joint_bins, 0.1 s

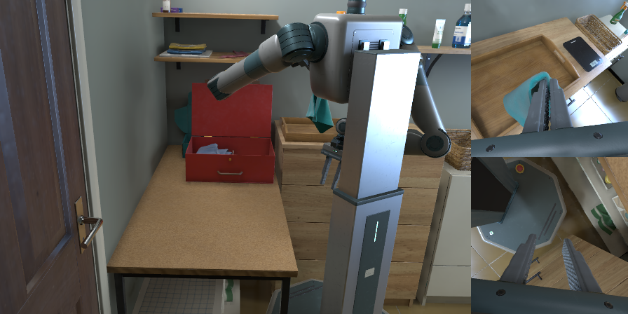R joints -39 4 -36 133 -10 -89 -79, 128 -30 852, 5 19 -98, 95 30 11, 44. L joints 59 16 -59 141 61 -81 57, 372 -131 1273, 9 -77 -64, -81 -43 40, 4. Torso joints 928. Base. Camera -1100 1095 1548, 83 -45 -34, -47 -88 2

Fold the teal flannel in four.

128 128 128 128 128 128 128 87 128 128 128 128 128 128 128 0 128 129 127 136
